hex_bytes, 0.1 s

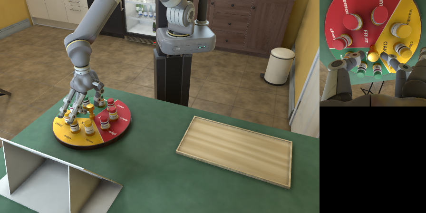R -306 676 896, -1 100 0, -61 0 -79, 44, tips 0 -35 176, 30 125 156, 0 32 178, -30 125 156. Base. Camera 769, 0 60 80, 100 1 0

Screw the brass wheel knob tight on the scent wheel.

8008008007F880157DB69800800800800800800800800800800800800800800800
